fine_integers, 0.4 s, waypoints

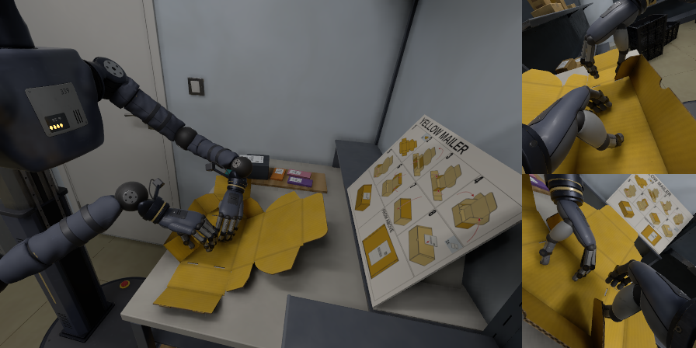R 495 -39 62, 27 5 -96, 94 20 27, 44, tips 16 18 125, 21 76 125, 4 77 125, -12 77 122, -28 80 109. L 503 71 20, -28 -15 -95, -27 96 -7, 58, tips 18 -10 124, 21 -83 126, 4 -83 125, -12 -85 122, -27 -83 111. Base. Camera 745 -518 564, -16 87 -47, 98 21 4
49495,-3853,6234,18532,22909,3169,4354,1570,1795,12453,2071,7634,12515,436,7664,12509,-1217,7746,12170,-2784,7957,10946,50281,7057,1965,3697,-28048,1662,5833,1789,-958,12422,2107,-8252,12569,427,-8328,12532,-1168,-8528,12153,-2653,-8318,11077,0,0,0

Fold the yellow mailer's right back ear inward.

51294,-11811,5752,18847,23429,2304,4451,1532,1724,12377,2068,7638,12513,435,7636,12506,-1220,7814,12167,-2779,7943,10947,50070,7088,825,3732,-27961,1774,5819,1485,-1076,12430,2107,-8361,12569,428,-8367,12534,-1207,-8409,12223,-2737,-8710,10942,5,6,-2
